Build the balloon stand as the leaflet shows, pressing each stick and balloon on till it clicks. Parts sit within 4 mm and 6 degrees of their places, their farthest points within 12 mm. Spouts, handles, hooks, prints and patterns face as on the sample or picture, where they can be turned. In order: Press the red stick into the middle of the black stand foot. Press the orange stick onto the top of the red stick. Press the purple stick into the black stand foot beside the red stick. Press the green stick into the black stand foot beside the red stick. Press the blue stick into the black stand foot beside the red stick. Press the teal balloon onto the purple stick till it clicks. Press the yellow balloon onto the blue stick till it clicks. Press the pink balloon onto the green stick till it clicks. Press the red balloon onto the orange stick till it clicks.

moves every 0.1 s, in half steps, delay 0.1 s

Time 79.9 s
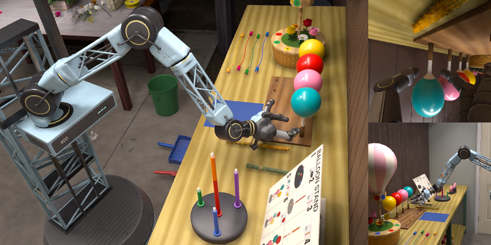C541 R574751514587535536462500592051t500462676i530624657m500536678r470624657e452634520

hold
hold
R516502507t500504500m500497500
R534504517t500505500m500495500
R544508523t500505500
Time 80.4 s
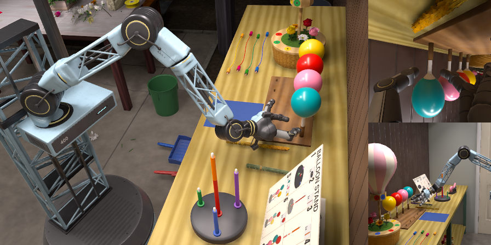C541 R576751515587535536462500592050t500462676i530624657m500536678r470624657e452635520

R546508522t500505500m500495500
R540506516t500505500m500496500
R531506512t500505500m500496500
R516502507t500505500m500496500
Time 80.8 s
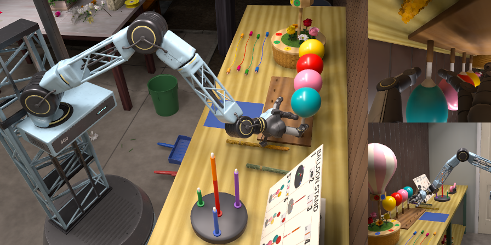C541 R585753519587535536462500592038t500468676i530624657m500530678r470624657e455640522

Rt500505500m500496500
R500498500t500505500m500496500
Rt500505500m500496500
Rt500505500m500496500
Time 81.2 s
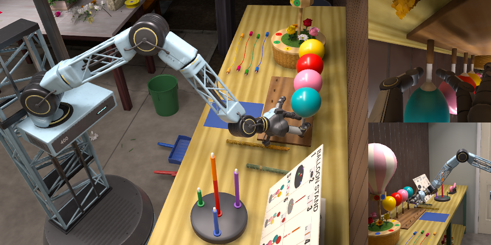C541 R587754520587535536462500593028t500474676i530624657m500525678r470624657e456642522

Rt500505500m500496500
Rt500505500m500496500
Rt500505500m500496500
Rt500505500m500496500
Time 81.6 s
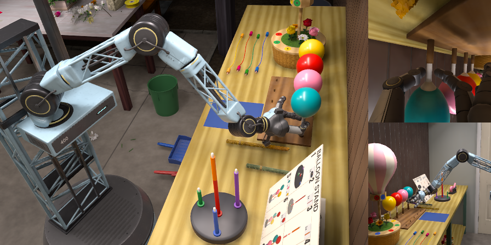C541 R587754520587535536462500593018t500479676i530624657m500521678r470624657e456642522

Rt500505500m500496500
Rt500499500m500496500
Rt500499500m500499500
Rt500511495i500497502m500485493r500497503
